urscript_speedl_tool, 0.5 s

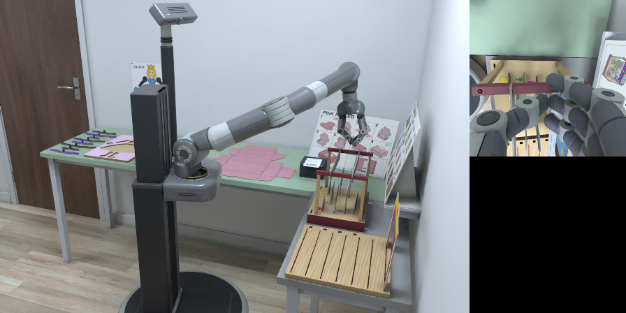R 509 579 1783, 17 98 -6, 93 -18 -33, 0, tips 0 -10 174, 30 6 177, 0 10 179, -30 6 178. Base. Camera 858, 0 35 94, 100 0 0

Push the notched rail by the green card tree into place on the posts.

speedl(in_tool([-0.001, -0.159, 0.006, 0.00, 0.00, 0.00]), a=5)
rq_move(255)
set_thumb([0.000, 0.000, 0.000])
set_index([0.000, 0.000, 0.000])
set_middle([0.000, 0.000, 0.000])
set_ring([0.000, 0.000, 0.000])
set_base([0.000, 0.000, 0.000])
